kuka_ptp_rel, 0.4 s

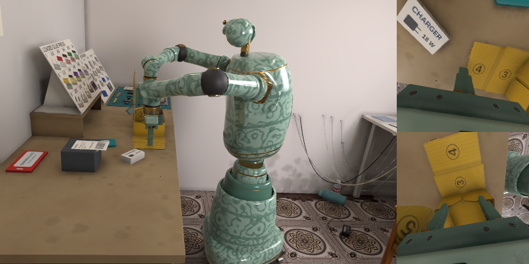R joints 114 24 -105 91 -108 96 -58, 537 -97 78, 0 1 -100, -100 -6 -1, 71. L joints 121 50 -120 103 -107 86 -153, 510 277 38, 0 0 -100, 6 -100 0, 0. Torso joints 237. Base. Camera 470 1508 528, -11 -94 -33, -99 9 9

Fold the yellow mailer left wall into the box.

R: GRIP(71.6)
L: PTP_REL {A1 -3.08, A2 -0.11, A3 -0.35, A4 -0.86, A5 -1.07, A6 -2.93, A7 1.06}
